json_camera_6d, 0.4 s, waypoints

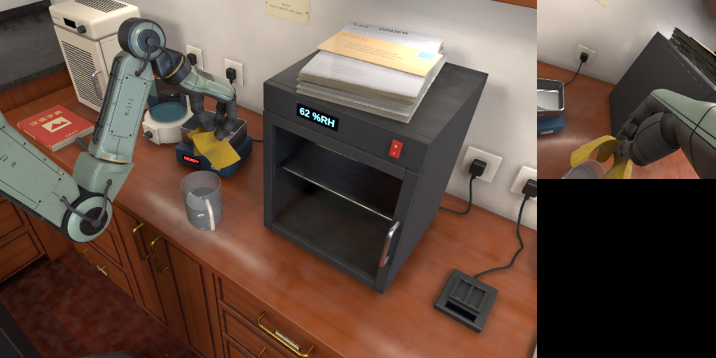R -123 -119 950, 0 76 64, 94 -22 26, 0, tips 19 45 149, 28 61 150, 5 59 150, -16 58 146. Camera 805, 0 -76 -65
{"arm": {"position": [-0.123, -0.119, 0.950], "rotation": [-0.340, -0.607, 0.718, 0.940, -0.218, 0.261], "gripper": 0.000, "thumb": [0.019, 0.045, 0.149], "index": [0.028, 0.061, 0.150], "middle": [0.005, 0.059, 0.150], "ring": [-0.016, 0.058, 0.146]}}

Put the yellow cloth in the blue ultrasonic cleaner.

{"arm": {"position": [-0.152, -0.208, 1.083], "rotation": [-0.680, -0.478, 0.556, 0.733, -0.444, 0.515], "gripper": 0.000, "thumb": [0.021, 0.067, 0.141], "index": [0.026, 0.048, 0.145], "middle": [0.006, 0.052, 0.146], "ring": [-0.016, 0.058, 0.146]}}
